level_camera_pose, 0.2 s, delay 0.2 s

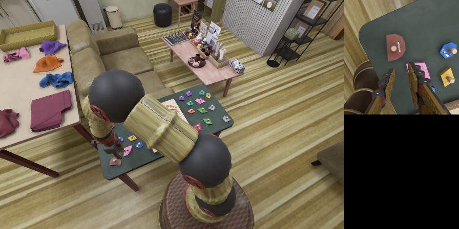R -298 878 322, 1 100 0, -9 0 100, 28. Base. Camera 966, 0 83 56, 100 0 0
R425719331501600500491500600028 B500500500

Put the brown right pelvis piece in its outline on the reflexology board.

R414723325500600500491500600028
